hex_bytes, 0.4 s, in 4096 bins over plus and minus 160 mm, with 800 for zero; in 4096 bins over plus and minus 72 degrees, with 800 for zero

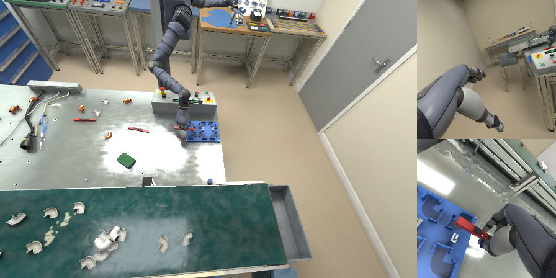R -41 939 706, 0 100 0, -4 0 -100, 4, tips 15 33 124, 16 60 125, 6 44 66, -10 42 59, -21 41 53. L 313 683 1687, -8 81 -57, -39 50 77, 96, tips 15 12 123, 21 -106 124, 4 -106 125, -13 -107 122, -28 -104 102. Base. Camera 1011, 11 83 55, 99 -13 0

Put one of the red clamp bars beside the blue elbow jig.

B6FABB80A80680278DFFF800800800800800800800800800800800800800800800800800800800800800000800800800800800800800800800800800800800800800800800800
